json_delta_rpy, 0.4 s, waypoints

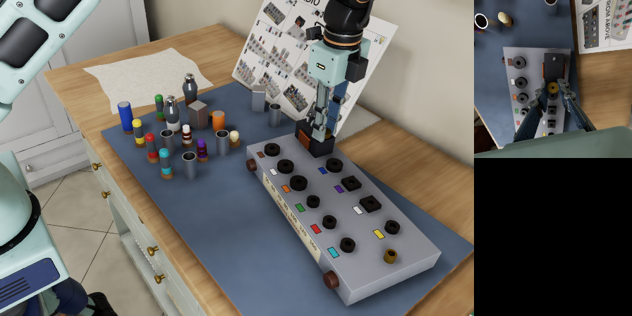R 629 -117 133, 0 0 -100, 100 8 0, 24. Base. Camera 117 -523 600, 44 61 -66, 81 -59 0

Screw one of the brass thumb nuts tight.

{"arm": {"rotation": {"roll": 0.0, "pitch": 0.0, "yaw": -48.3}, "grip": 0.00}}
